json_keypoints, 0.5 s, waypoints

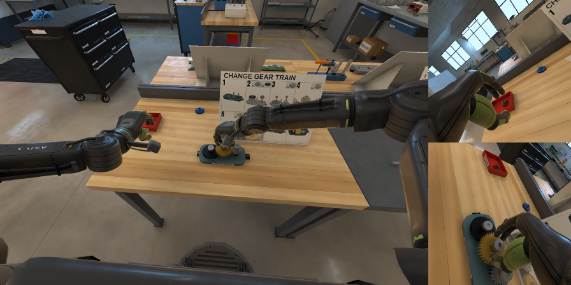R 499 -5 76, -1 0 -100, 68 73 0, 33, tips 15 23 124, 24 71 126, 6 71 125, -10 41 66, -22 39 59. L 474 264 173, 50 4 -86, -86 -7 -50, 34, tips 15 -22 124, 23 -72 126, 6 -72 126, -10 -41 66, -21 -39 59. Base. Head 4 50. Camera 100 7 572, 64 4 -77, 7 -100 0
{"right": {"points": [499.4, -5.5, 196.3, 480.7, -24.5, 76.4, 516.5, 14.0, 76.2], "thumb": [14.9, 23.2, 123.9], "index": [23.9, 70.9, 125.7], "middle": [6.1, 70.8, 124.8], "ring": [-9.8, 40.6, 66.0], "little": [-21.7, 39.0, 59.1]}, "left": {"points": [414.3, 259.4, 276.7, 451.0, 262.1, 159.3, 497.9, 266.0, 186.6], "thumb": [15.0, -22.2, 124.4], "index": [23.4, -71.7, 125.8], "middle": [6.1, -71.5, 125.6], "ring": [-9.8, -40.6, 66.3], "little": [-21.5, -39.1, 59.4]}, "base": [0.0, 0.0, 0.000], "head": [0.071, 0.873]}

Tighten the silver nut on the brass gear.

{"right": {"points": [502.8, -6.0, 197.4, 496.3, -30.9, 77.3, 508.6, 19.8, 77.5], "thumb": [15.0, 23.2, 123.9], "index": [23.9, 70.8, 125.7], "middle": [6.0, 70.8, 124.7], "ring": [-9.9, 40.7, 66.4], "little": [-21.2, 38.9, 58.7]}, "left": {"points": [414.6, 259.3, 276.2, 451.3, 262.0, 158.8, 498.1, 265.9, 186.1], "thumb": [15.0, -21.7, 124.4], "middle": [6.1, -72.3, 125.6], "ring": [-9.8, -40.6, 66.4], "little": [-20.9, -39.4, 58.5]}, "base": [-0.1, -0.1, 0.000]}
